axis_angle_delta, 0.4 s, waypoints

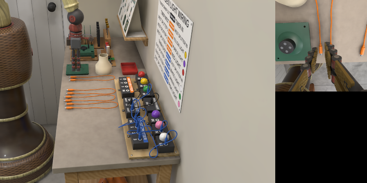R 413 -316 72, -5 1 -100, -18 -98 0, 19. Base. Camera 179 -1851 831, 31 80 -51, 94 -34 5

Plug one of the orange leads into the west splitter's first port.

position: -0.4 0.0 -5.3
base: 0.0 0.0 0.0
